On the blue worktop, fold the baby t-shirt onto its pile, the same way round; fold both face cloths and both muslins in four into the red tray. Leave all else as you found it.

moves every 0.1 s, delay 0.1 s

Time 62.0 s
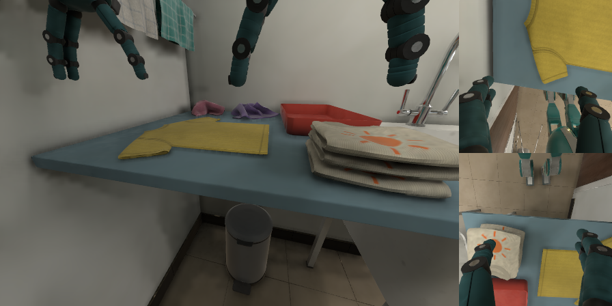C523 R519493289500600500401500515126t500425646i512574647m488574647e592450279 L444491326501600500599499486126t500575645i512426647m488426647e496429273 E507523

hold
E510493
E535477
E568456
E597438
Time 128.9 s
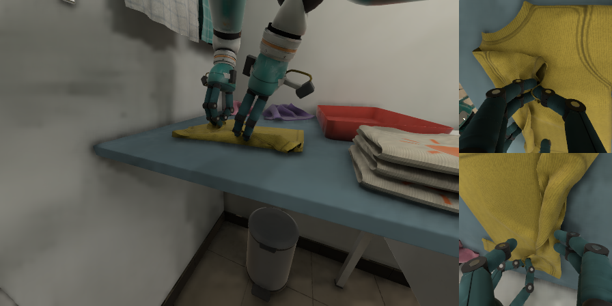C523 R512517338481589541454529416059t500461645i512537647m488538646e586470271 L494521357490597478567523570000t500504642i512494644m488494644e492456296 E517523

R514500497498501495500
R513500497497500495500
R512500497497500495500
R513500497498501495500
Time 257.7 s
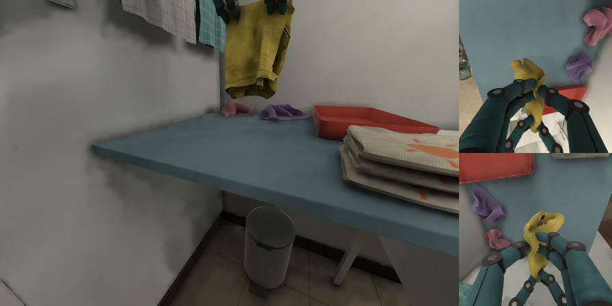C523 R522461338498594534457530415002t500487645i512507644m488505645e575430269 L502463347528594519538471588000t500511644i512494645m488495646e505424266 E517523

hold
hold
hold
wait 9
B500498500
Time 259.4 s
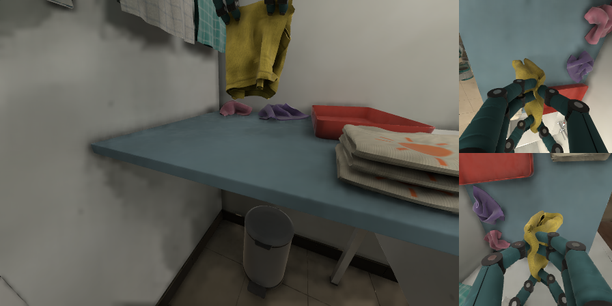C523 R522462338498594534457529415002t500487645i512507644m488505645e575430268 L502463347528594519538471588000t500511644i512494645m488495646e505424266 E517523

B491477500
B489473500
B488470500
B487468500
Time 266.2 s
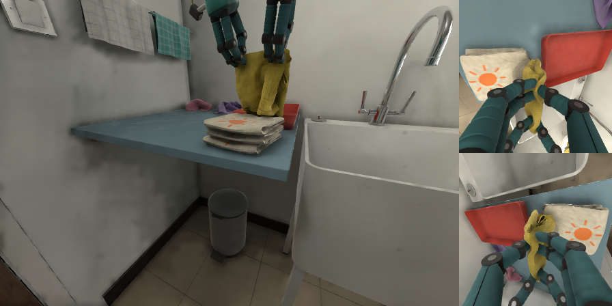C523 R526480344509590543447541426002t500487645i512507644m488505645e577438270 L507482356536590525547459578000t500511644i512494645m488495646e507433270 E517523

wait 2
Le498495499
Le497491498
Le495487498
R499498499
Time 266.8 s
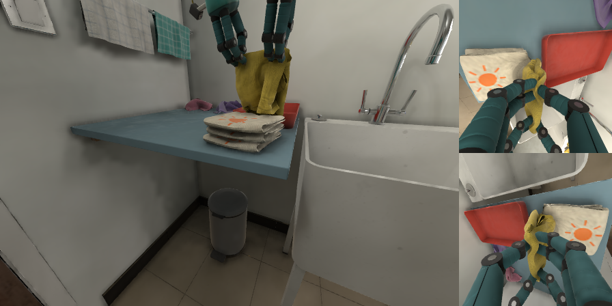C523 R526480344509590543447541425002t500487645i512507644m488505645e577437270 L507481356536590525547459578000t500511644i512494645m488495646e505429269 E517523

R498504497 L498504496
R497505495 L496504494
R495507491 L495506491501500500500
R493508488501500500500 L494508489
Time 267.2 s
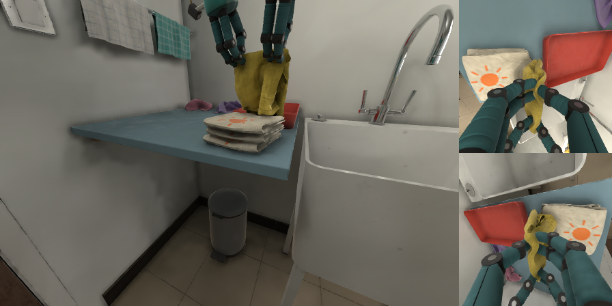C523 R525481342509590543447541426002t500487645i512507644m488505645e578438270 L506483354536590525547459578000t500511644i512494645m488495646e506429268 E517523

R493509488 L493509488
R493510488 L493509488
R493510488 L493510489501500499500
R493510489 L493511489
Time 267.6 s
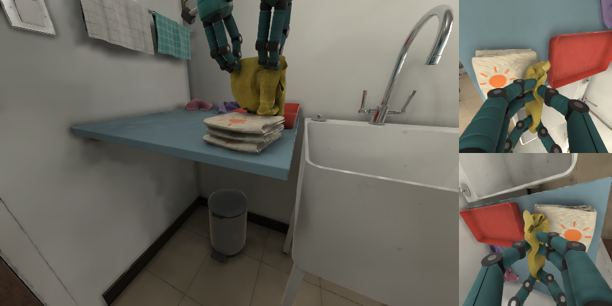C523 R522485338509589544447542426002t500487645i512507644m488505645e579439271 L504486350536590526547458578000t500511644i512494645m488495646e508430265 E517523

R494511489501500499500 L493511489
R494512489 L493511490
R494511489 L493511490e500495495
R493511490 L494512490501500500500e498490494
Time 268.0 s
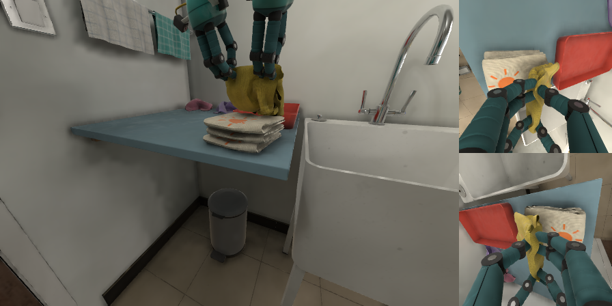C523 R518490333510589545448543426002t500487645i512507644m488505645e579441271 L500491345537589527546457578000t500511644i512494645m488495646e510430262 E517523

R493512490e498501501 L494511490e499493495
R494512490501500500500 L494512490e499495497
R494512490 L494512491500500499500e499496498
R494514490 L494514491e499497499
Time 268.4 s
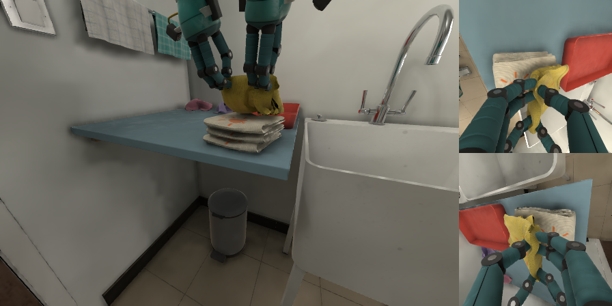C523 R516494329510588546448544427002t500487645i512507644m488505645e579442271 L498496341537589528546456577000t500511644i512494645m488495646e509428260 E517523

R495514491500500499500 L495514491501500500500e500499498
R495511491501500499500 L495511492
R495514491 L495514491501500499500
R495513492501501499500 L495513492e499497500
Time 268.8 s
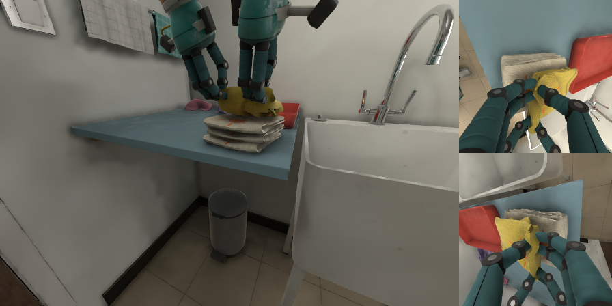C523 R513500325511588546448545427002t500487645i512507644m488505645e578444272 L495501337538588529546455577000t500511644i512494645m488495646e509427259 E517523

R496510494 L496511494
R497507495 L497507496
hold
hold
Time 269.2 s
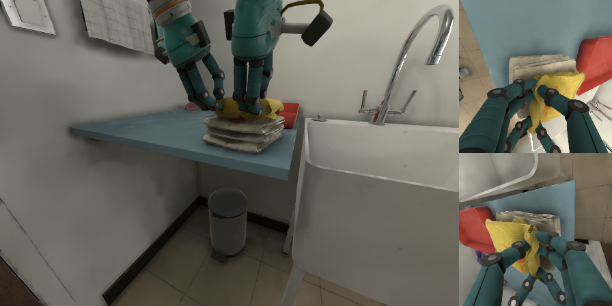C523 R512505322512587547448546428002t500487645i512507644m488505645e577446273 L494506334539587529545454576000t500511644i512494645m488495646e509427260 E517523

hold
R500500500
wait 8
R498500498499500501500 L497500498499500501500
R496500496497499502500 L495500496497500502500
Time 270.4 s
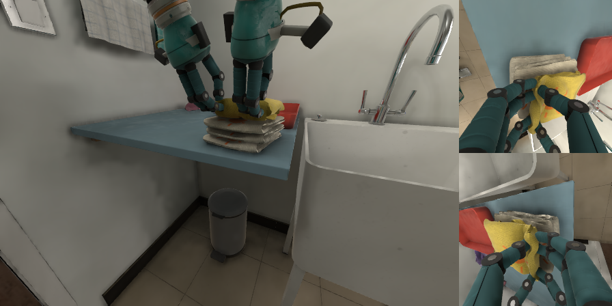C523 R512505322512588547448546428002t500487645i512507644m488505645e576446273 L493506334539588529546455577000t500511644i512494645m488495646e509427260 E517523

R495501496495499503500 L495500496496500503500
R496500496496500503500 L496501496496500503500
L497501497497500502500
R500500499499500500500
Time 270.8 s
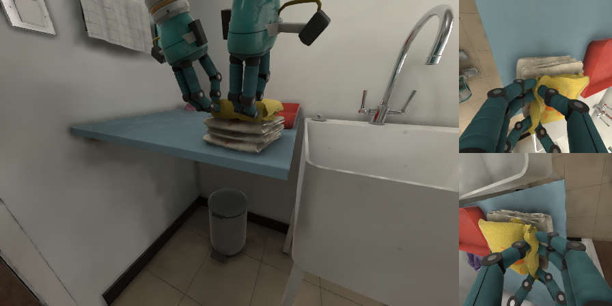C523 R510505320508590542447539425002t500487645i512507644m488505645e577447273 L491507332535590524547460579000t500511644i512494645m488495646e509427260 E517523

hold
hold
hold
R499500499499500501500t500529483i500482491m500480489 L499500499499500500500i500519490m500520489
R498500498498500501500t500520489i500490495m500489494 L499500498498500501500t500482490i500510494m500511493
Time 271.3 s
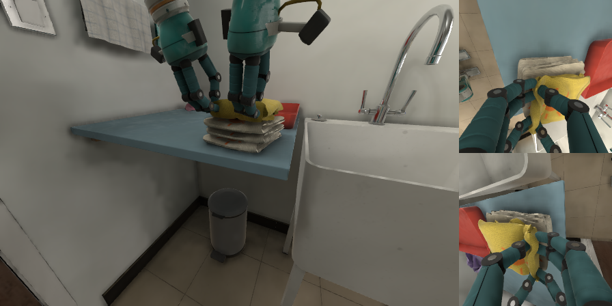C523 R509505320507591541447538424002t500487645i512507644m488505645e577447273 L491506332535591523547461579000t500511644i512494645m488495646e509427260 E517523

R498499497498500501500t500501497i500506500m500507499 L498499497498500502500t500501498i500493500m500493499
R498499497498500502500t500487500i500518502m500519501 L498499497498501502500t500515501i500481501m500481501
R499499497498500502500t500485500i500519502m500521501 L498499497498501501500t500518502i500479502m500480502
R499499497498500501500t500483501i500517502m500519502 L499499498497500501500t500519502i500483501m500482501
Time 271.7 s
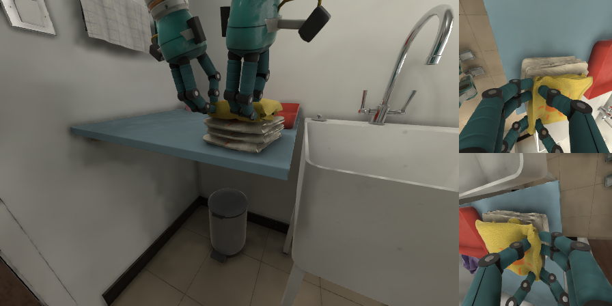C523 R509505319505592538446534423023t500479645i512520646m488519646e577447273 L490506331533592520549465580023t500521645i512481646m488481646e509427260 E517523

R498499497498500501500t500493501i500507501m500508501 L499499498497500501500t500508501i500492501m500492501
R498499498498500501500 L498499497498500502500t500501500i500498500m500498500
R498499498498500502500t500502500i500499500m500499500 L498500497498500502500
R498499497498499502500 L499499497498500501500i500501500
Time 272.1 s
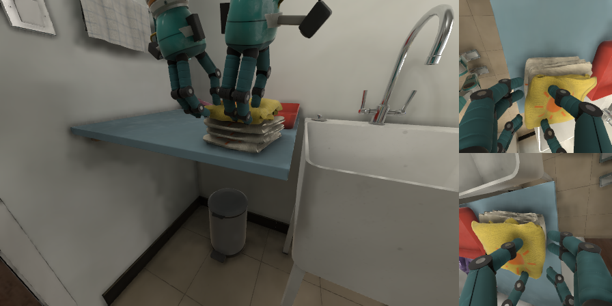C523 R508504318504593535446532422038t500471646i512527647m488527647e577447273 L490506330531594517550469581039t500529646i512473647m488473647e509427260 E517523

Rt500501500m500499500
R500500500499500500500
hold
hold
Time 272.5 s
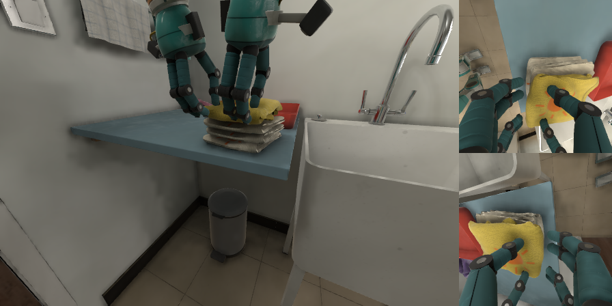C523 R508504317502594534446529421037t500473645i512526647m488526647e578448273 L489506329530594516550470581037t500527645i512474647m488473647e509427260 E517523

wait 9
R499494499 L499494499499500501500
R499487498498500501500 L499487498498500502500
R499480498497500502500 L499480498497500502500
R500476499497499502500 L499476499497500502500e495488496
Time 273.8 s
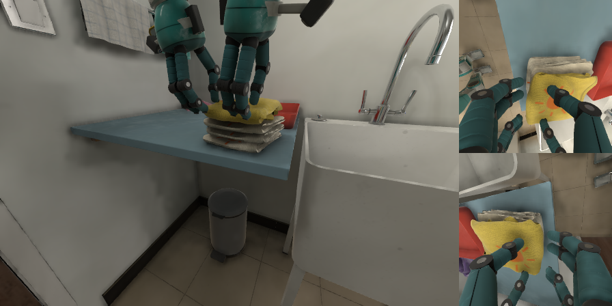C523 R507501317502595533445528421036t500473646i512526647m488526647e578446273 L489503329529595515550472582037t500527645i512474647m488473647e509426259 E517523

R501473502 L500473501498500501500
R502474504 L501473503499499500500
R503474507500499500500 L503474506e499497499
R505475510500498500500 L504475509500499500500e502504502
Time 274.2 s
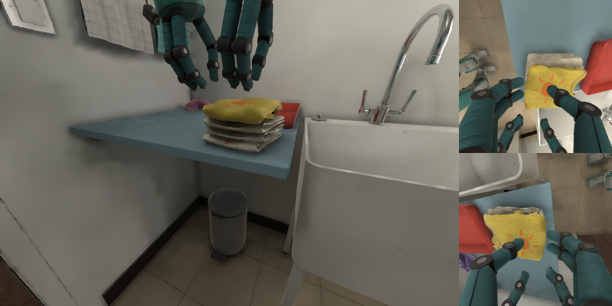C523 R508489317499595530446525420036t500473646i512526647m488526647e577440271 L489490329527595512550475583037t500527645i512474647m488474647e507421257 E517523

R506475514 L505476512500498500500e503509506
R507477516500499500500 L506478514e503512509
R506481514 L506482512500499500500e502511509
R504487511500499500500 L505487510e500506507
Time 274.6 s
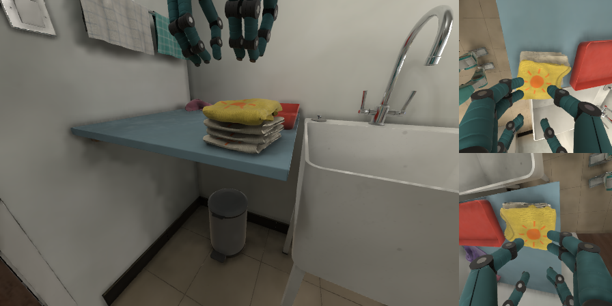C523 R510479323498595530448524418036t500473646i512526647m488526647e576437270 L492481335527595513548475584037t500527645i512474647m488474647e508426260 E517523

R502494506 L503493505
R501498502
hold
L499500500
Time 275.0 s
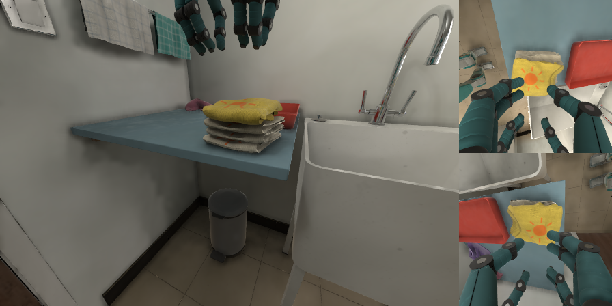C523 R511476325498596529448524418036t500473646i512526647m488526647e576436270 L493478336527595513548475584037t500527645i512474647m488474647e508426261 E517523

R501500501t500497500i500503500m500503500 L500500501t500503500i500497500m500498500
R502497504501503501500 L501499502501501500500
R504494507502507503500 L501498502502503501500
R507491511503511506500i500501500 L502495503503505502500
R510489514503514507500 L504494504503507502500m500499500
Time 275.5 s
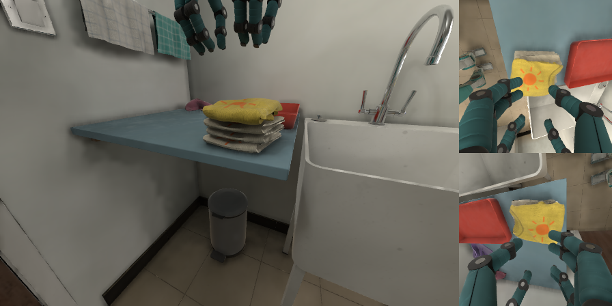C523 R512475327498595531444524421041t500470646i512529647m488529647e576436270 L493477337527595513550474583041t500530645i512471647m488472647e508426261 E517523

R511488516504516508500 L505493505504508502500
R511487516504516508500 L504493506504507502500
R512486515504515508500e507494495 L505492505504507502500
R512486514504515508500 L505492505504507502500
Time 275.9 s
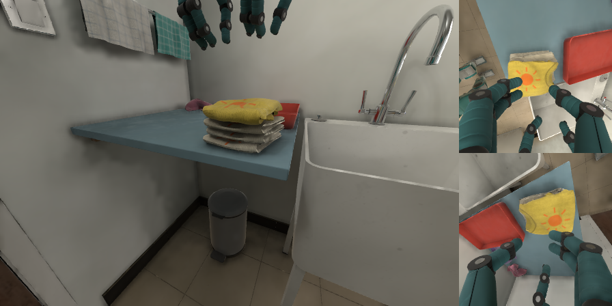C523 R517470333495593537425521437042t500470646i512529647m488529647e579435269 L495475339525595516559472575042t500530645i512471647m488471647e508425261 E517523

R513486514504516508500 L505492505504507502500
R513486515504516508500 L506492505504508502500
R513487514504515508500 L506492506504508502500
R514486514504515508500 L505492506505508502500
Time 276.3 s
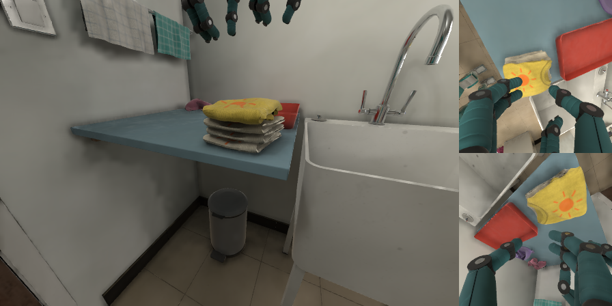C523 R522464340493590544410514458042t500470646i512529647m488529647e581433267 L497471341525595519568469566042t500530645i512471647m488471647e508425261 E517523

R515486513504515508500 L505491505505509503500
R516485513504514509500 L506491505505509503500e499496498
R516485513504514509500 L507490506505510503500e498495498
R517486513504515509500 L507490506505510503500
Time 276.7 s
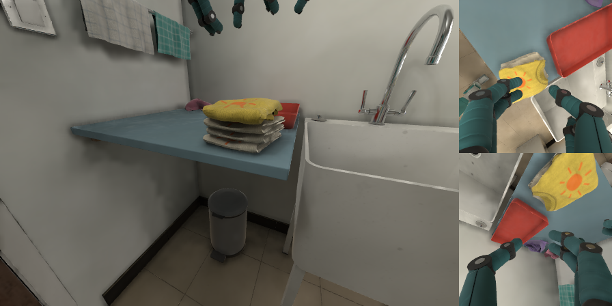C523 R529457346493586551402504479042t500470646i512529647m488529647e583432266 L500467344524595523577468555042t500530645i512471647m488471647e507424260 E517523

R517486512504515509500 L507491505505510504500
R518483512504515510500 L507488506506510503500
R518485511504514509500 L508488506506510503500
R519486511504514509500 L508488506505510503500
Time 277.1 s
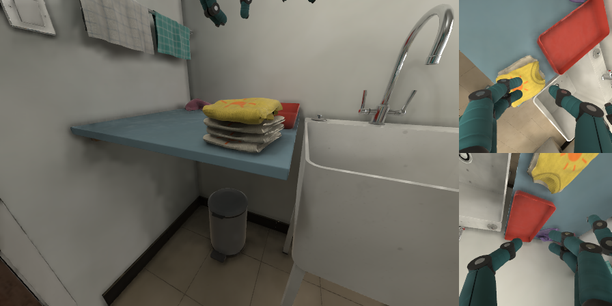C523 R538450352493581558401488504042t500470646i512529647m488529647e586431264 L503462347523593527587468537042t500530645i512471647m488471647e507423260 E517523

R519485511504514509500e505496495 L510488506506511505500
R520484510505514510500e506495495 L510487506507513506500
R520483509505513510500e507496494 L512485505508514506500
R521484509504513510500 L512484506508514506500
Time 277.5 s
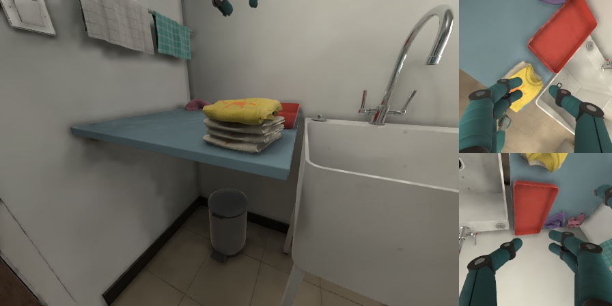C523 R545444356495577563405476522042t500470646i512529647m488529647e588430263 L507457349521592532594471521042t500530645i512471647m488471647e507422260 E517523

R522483509504513510500 L513483506508515506500
R521484508505513510500 L513482506508515506500
R520485507505513510500 L513483504508514506500e498494497
R519486506504512510500 L513483503508514507500
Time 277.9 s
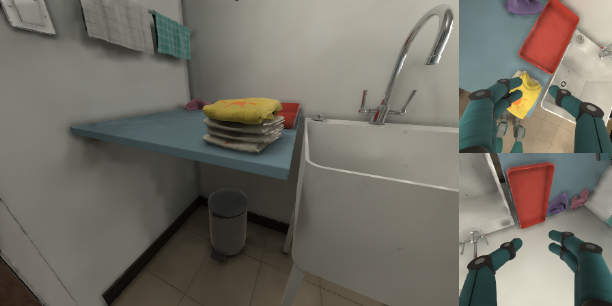C523 R554437360496572569416460537042t500470646i512529647m488529647e590429261 L512450352521590538598479496042t500530645i512471647m488471647e506421259 E517523

R517487504504510508500 L513483503508514507500
R516489504504509507500 L513484504507514508500
R516489504503508507500 L513484503507514508500
R516490504503508507500 L514485502508514508500
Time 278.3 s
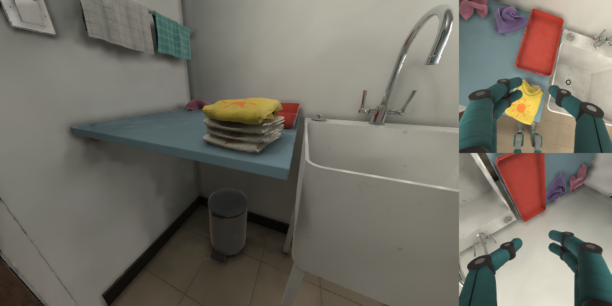C523 R562431362499567574429447547042t500470646i512529647m488529647e592428260 L518442353520587544596491474042t500530645i512471647m488471647e506420259 E517523

R515490503503508507500 L514484502508514508500
R515490502503508507500 L514484501508514508500
R514490502504508507500 L514484500508514507500
R513491502504508506500 L514484499507514507500
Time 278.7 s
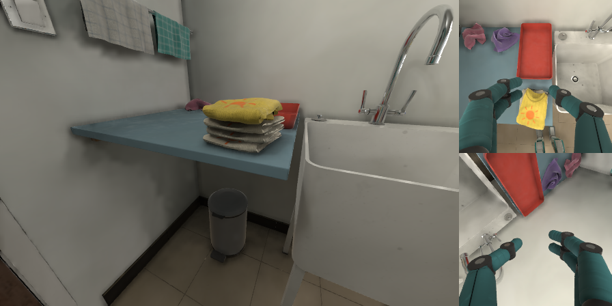C523 R569426363501564577442438552042t500470646i512529647m488529647e593428258 L524435354520584550588507454042t500530645i512471647m488471647e505419258 E517523

R513492502503507506500 L514484499507514508500e497494498
R513491502503506506500 L513485498508513509500e499495496
R513492501503506506500 L513485497508513509500e500497495
R513493501503506506500 L514486497508513509500
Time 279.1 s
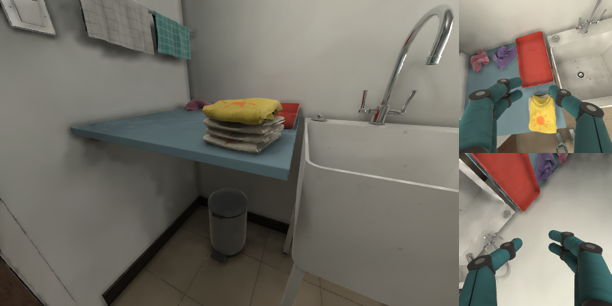C523 R576422364504560580455430555042t500470646i512529647m488529647e595428257 L531428353521580556573525437042t500530645i512471647m488471647e505417257 E517523

R512492501503506505500 L514486497508513509500
R512493501502505505500 L515487497508513510500
R511492501502505505500 L515485496508512510500
R511492500503506505500 L515486496507512509500
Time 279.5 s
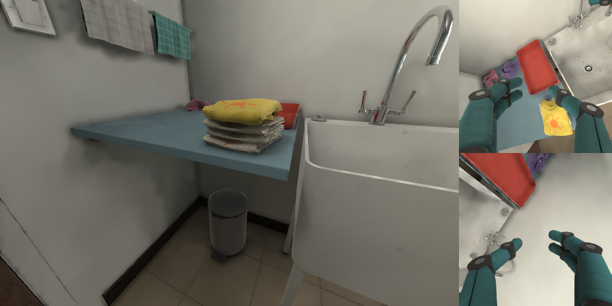C523 R581419364506557582466424556042t500470646i512529647m488529647e595427256 L537422352521576562555543428042t500530645i512471647m488471647e505417256 E517523

R511493500503506506500 L515486496507513509500
R511494500503505505500 L514487496507513509500
R509496500502504504500 L511489496506510508500
R506497500501503503500 L508492497505507505500
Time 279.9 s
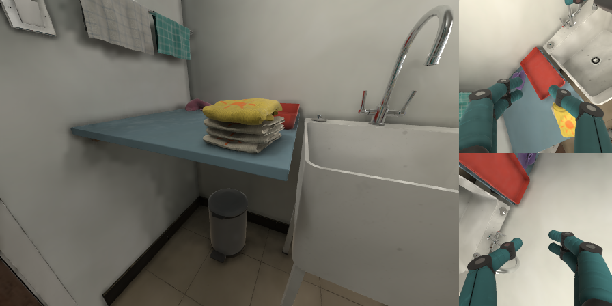C523 R585416364508555583475420555042t500470646i512529647m488529647e596427255 L543416350523572565536555425042t500530645i512471647m488471647e504416256 E517523

R503498500 L505496499503504502500
hold
hold
hold
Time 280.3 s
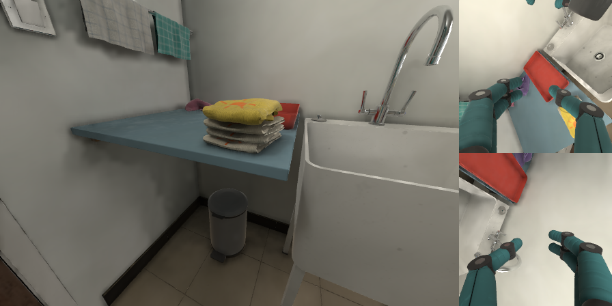C523 R587416364509554584479419555042t500470646i512529647m488529647e596427255 L545414350524570567528561426042t500530645i512471647m488471647e504416256 E517523

E492491
E469469
E441441
E425425
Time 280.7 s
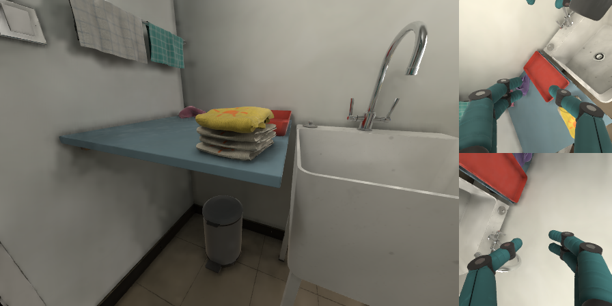C519 R577417370503554584475419553042t500470646i512529647m488529647e594429261 L537416352520570568534561428042t500530645i512471647m488471647e502418256 E513519

E431431
E455455
hold
hold
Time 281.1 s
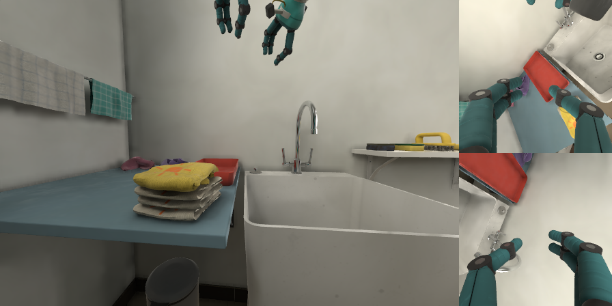C504 R536424385481554582462419545042t500470646i512529647m488529647e581436286 L501423358501570571552560439042t500530645i512471647m488471647e494425256 E498504

hold
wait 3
B500500501
B502501508
B505502519
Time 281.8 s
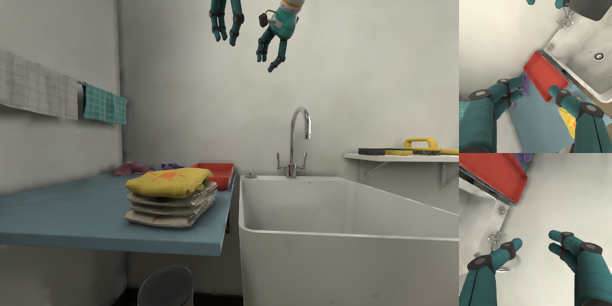C503 R533425386479554582461419544042t500470646i512529647m488529647e579436288 L499423358500570571553561440042t500530645i512471647m488471647e493425256 E497503

B507503531
R498501502500500500500 L498501502 B509505541
B512506551
B514506560
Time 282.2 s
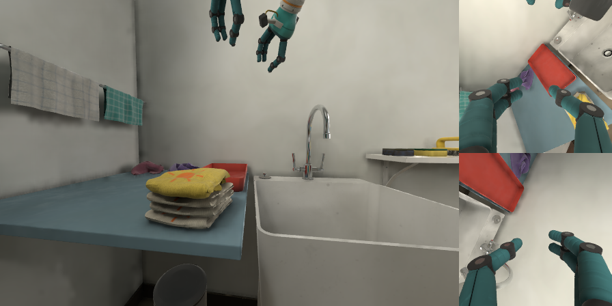C503 R533425386479554582461419544042t500470646i512529647m488529647e579436287 L499423358500570571553561440042t500530645i512471647m488471647e493425256 E497503

B516507567
B517508572
B517509576
B517509577
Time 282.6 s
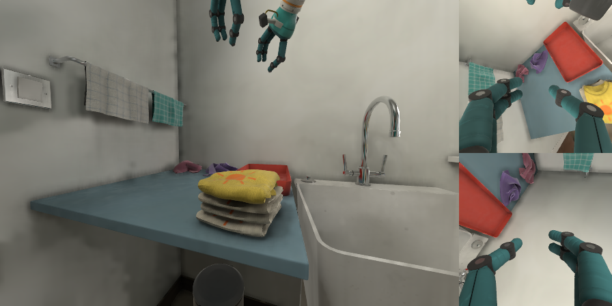C503 R533425386479554582461419544042t500470646i512529647m488529647e576436290 L499423358500570571553560440042t500530645i512471647m488471647e491425256 E497503

B517509577
B517509575
B516508572
B515507567
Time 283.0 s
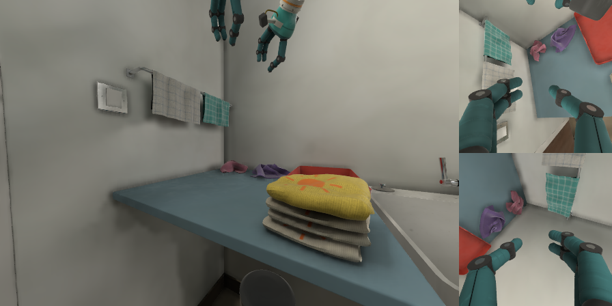C503 R533425386479554582461419544042t500470646i512529647m488529647e579436287 L499423358500570571553560440042t500530645i512471647m488471647e493425256 E497503

B514506558
B512505550
B509504540
B506503529
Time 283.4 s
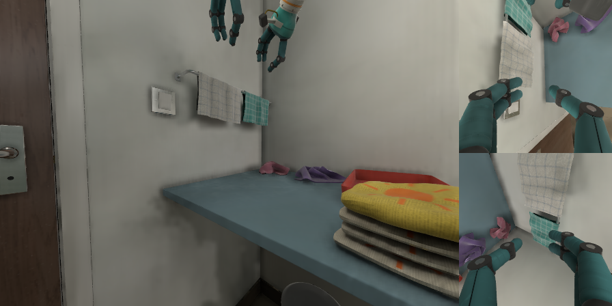C503 R533425386479554582461419544042t500470646i512529647m488529647e578436288 L499423358500570571553560440042t500530645i512471647m488471647e492425256 E497503

B504502518
hold
hold
hold
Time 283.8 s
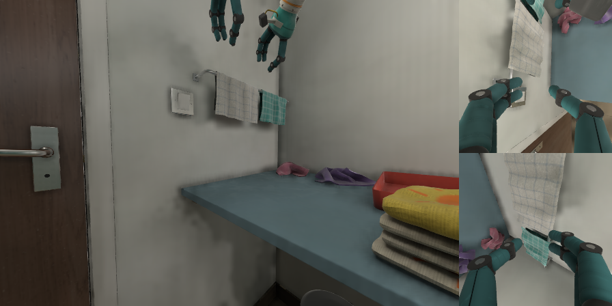C503 R533425386479554582461419544042t500470646i512529647m488529647e580436287 L499423358500570571553560440042t500530645i512471647m488471647e493425255 E497503

hold
hold
hold
hold
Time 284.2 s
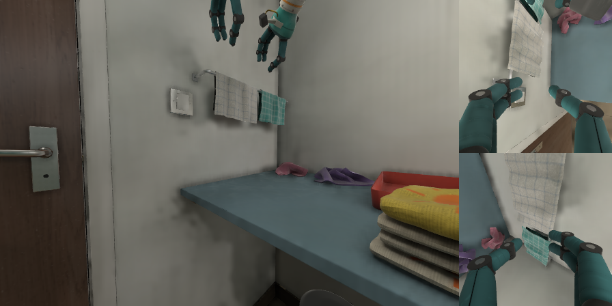C503 R533425386479554582461419544042t500470646i512529647m488529647e580436287 L499423358500570571553561440042t500530645i512471647m488471647e493425256 E497503

hold
B502500500
B511501500
B525501500
B540502500
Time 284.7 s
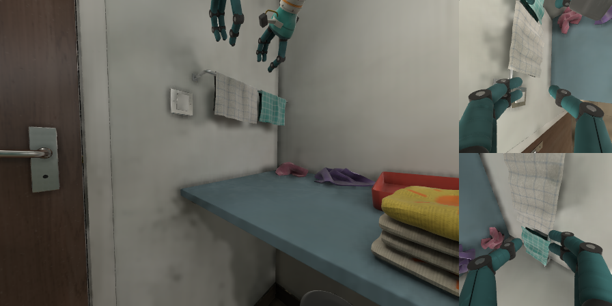C502 R533424386479554582461419543042t500470646i512529647m488529647e580436288 L499423357500570571553561440042t500530645i512471647m488471647e493425257 E497503

B550503500
B552503500
B545503500
B532502500
